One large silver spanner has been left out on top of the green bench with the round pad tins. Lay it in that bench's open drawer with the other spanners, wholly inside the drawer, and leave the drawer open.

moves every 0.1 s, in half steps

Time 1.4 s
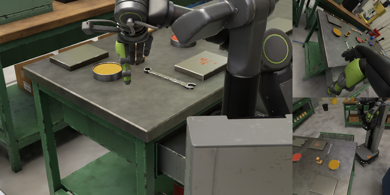C528 R490603478500600500499500600084t516498613i525600610m507602614r489602610l471598591e564587460

hold
Ri499500500m500499500
Ri497500500m499483499r499492502l500498501
Ri495500500m499459487r498467499l501481506
Ri494500499m499452466r499447480l502457498
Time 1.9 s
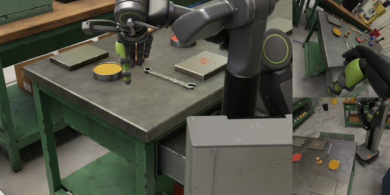C528 R490603478500600500499500600078t516498613i522600610m506584613r488590612l471593593e564587460

Ri495500499m500468462r500455457l503450477
Ri498501500m500487473r501477456l503466463
Ri498501500m501497488r501497472l501488469
Ri499500500m501498494r500501490
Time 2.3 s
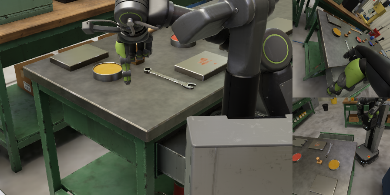C528 R490603478500600500499500600062t516498613i518601609m506550575r488546566l474544561e564587460

Rm501499495r500500497l500500495
R503504507t500506500i499494502m500500497
R510508520501502502500t500510498i499493500r500500499
R520518546501506504500t501512494i501489492
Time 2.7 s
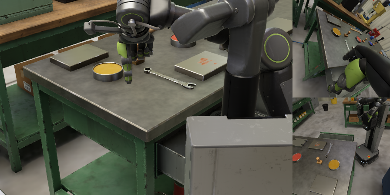C528 R491605481499600500500500600050t516505613i517592611m506550571r488546564l474543558e565587461

R532530569500508504500t502512488i502489489
R541538587500510506500t502512486i502491488
R545542596501512508500t501508495i500499500
R545542598501514508500t500509498i501493499m500500498r500500498l500501499
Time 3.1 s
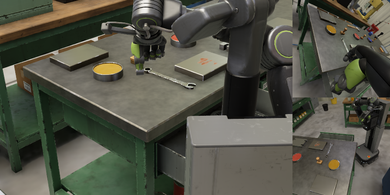C528 R498612498494600501507499600032t518519601i518583602m506550571r488546564l474543558e574589470

R545542598502514506500t500501497i501498497m501500500r501500500l500501500
R545542598502512506500t500501499i500498499m500500499r501500500
R545542596502512506500t500507497i500494499m500500498r500500498l500500498
R545542596503514507500t500499498i500501499m500500501r499500500l500499500
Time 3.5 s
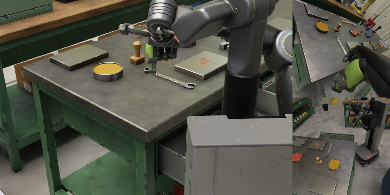C528 R507621518490600502516499599024t518524599i519577600m506550569r488546562l474544557e583594477

R545542596503514507500
R544542594503512507500m500500502r500500502l500500501
R545542596503512507500
R545542596505512507500
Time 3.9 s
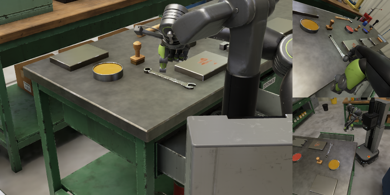C528 R516630538485599505525499597029t518520598i519580598m507550571r488546564l474544558e589600482

R544542594505512507500
R545542596505514507500
R545542598505514507500
R543542597504514505500
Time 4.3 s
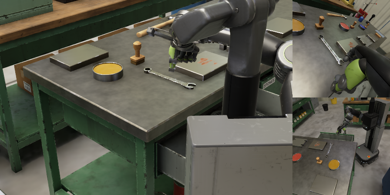C528 R525639558482598508533498594029t518520598i519580598m506550571r488546564l474544558e591606487

R542542595505512507500
R538546595505512507500
R535550594505512507500
R528558592505514507500
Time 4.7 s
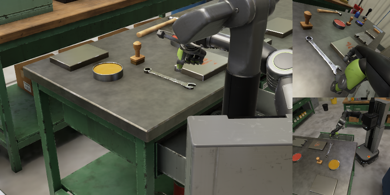C528 R532649578479597512541498591029t518520598i519580598m506550571r488546564l474544558e588614491

R519566587507514506500
R508570574507512506500
R498570559506508504500
R490558540505506502500
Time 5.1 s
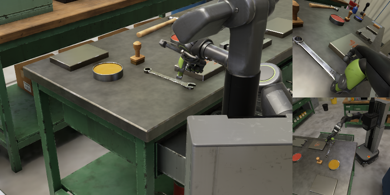C528 R534663592476596516548497588029t518520598i519580598m506550571r488546564l474544558e578625495

R487540522
R488520509503502501500
hold
hold
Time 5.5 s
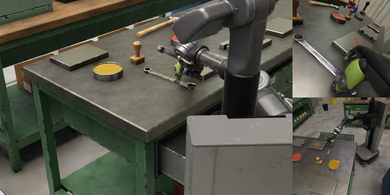C528 R533667594476596517549497587029t518520598i519580598m506550571r488546564l474544558e572629495

hold
hold
hold
R497496497
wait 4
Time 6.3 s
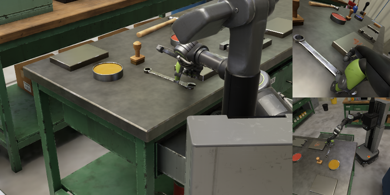C528 R532667594476596517549497587029t518520598i519580598m506550571r488546564l474544558e572629495

R500502496
R503506492
R505508491
R504508494
